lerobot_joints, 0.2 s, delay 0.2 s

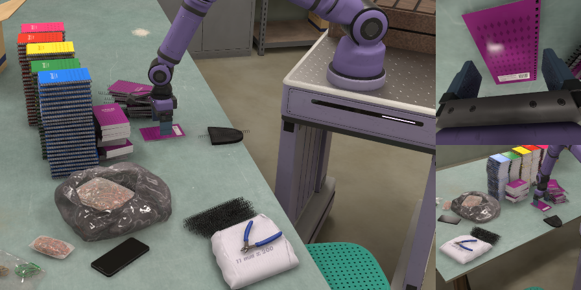R joints 56 60 -5 95 11 26 -21, 550 -622 38, 0 1 -100, -74 -67 0, 94. Camera 2280 282 1074, -81 -33 -49, -40 92 4
{"j1.pos": 56.2, "j2.pos": 60.4, "j3.pos": -5.2, "j4.pos": 94.8, "j5.pos": 10.7, "j6.pos": 25.8, "j7.pos": -20.6, "grip.pos": 100}

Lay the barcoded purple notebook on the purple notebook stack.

{"j1.pos": 56.4, "j2.pos": 61.0, "j3.pos": -5.1, "j4.pos": 94.5, "j5.pos": 10.7, "j6.pos": 25.4, "j7.pos": -20.7, "grip.pos": 100}
